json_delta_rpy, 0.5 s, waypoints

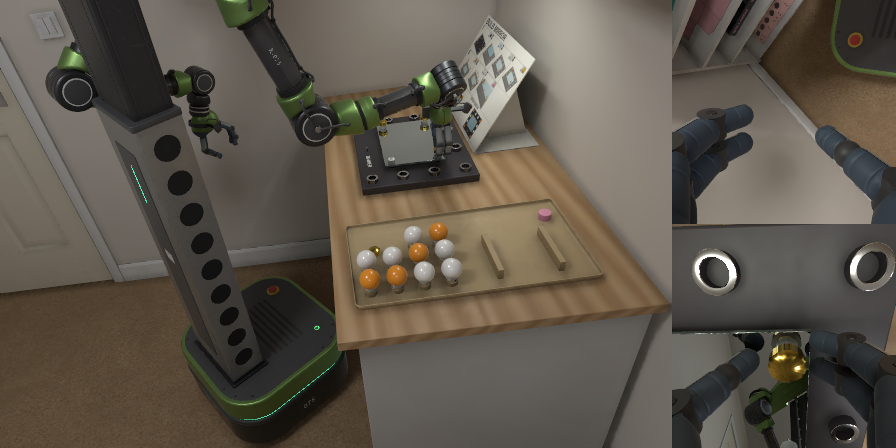R 534 -352 866, 0 0 -100, -57 -82 0, 36, tips 0 -27 145, 12 27 146, -12 26 147. L 164 219 842, 39 0 -92, -92 0 -39, 46, tips 0 32 145, 12 -31 147, -12 -30 147. Base. Camera -439 -1171 1594, 46 65 -61, 75 -65 -12

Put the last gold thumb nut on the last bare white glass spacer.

{"right": {"position": {"x": -20.1, "y": -15.7, "z": 30.0}, "grip": 0.18, "thumb": {"thumb_x": 0.0, "thumb_y": 10.8, "thumb_z": -3.0}, "index": {"index_x": 0.0, "index_y": -6.6, "index_z": -1.4}, "middle": {"middle_x": 0.0, "middle_y": -8.5, "middle_z": -1.9}}, "left": {"position": {"x": -0.3, "y": 0.1, "z": 0.0}, "thumb": {"thumb_x": 0.0, "thumb_y": 0.7, "thumb_z": 0.4}, "index": {"index_x": 0.0, "index_y": -1.0, "index_z": -0.1}, "middle": {"middle_x": 0.0, "middle_y": -0.4, "middle_z": -0.3}}, "base": {"forward": 0.2, "left": -0.2, "turn_left": 0.0}}
